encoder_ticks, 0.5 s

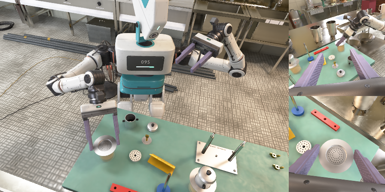R joints 79 41 -53 106 -120 92 41, 593 -180 92, 63 13 -76, 21 -98 0, 91. L joints 77 68 -11 132 -69 74 24, 351 151 302, 59 -73 -34, -77 -63 2, 70. Torso joints 193. Base. Camera 951 -73 699, -72 7 -69, 5 100 5
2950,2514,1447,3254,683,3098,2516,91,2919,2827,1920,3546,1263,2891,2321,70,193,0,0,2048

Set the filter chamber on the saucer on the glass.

2949,2515,1447,3254,683,3098,2517,104,2920,2827,1920,3546,1264,2891,2321,70,193,0,0,2048
